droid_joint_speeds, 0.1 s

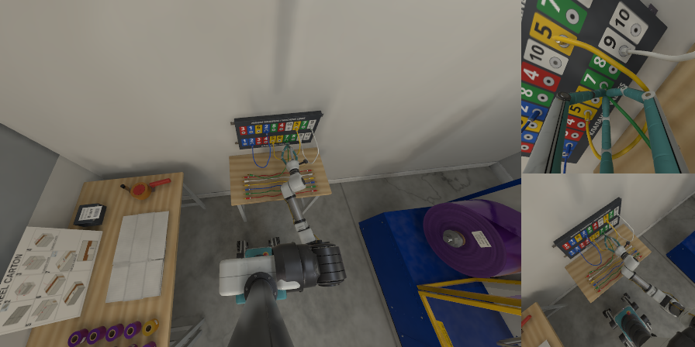R joints 2 12 -12 102 -21 -24 -146, 707 -245 166, 99 2 -17, -17 0 -99, 4, tips 0 -12 200, 7 -1 196, -6 -2 195. Torso joints 432. Base. Camera 44 -12 1137, 44 -4 -89, -9 -100 0

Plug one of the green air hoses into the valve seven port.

[0.00, 0.00, 0.00, 0.00, 0.00, 0.00, 0.00, 0.91, 0.000, -0.045, -0.001, 0.129, 0.072, 0.057, -0.126, 0.071, 0.061, 0.000, 0.000, 0.000, 0.00]
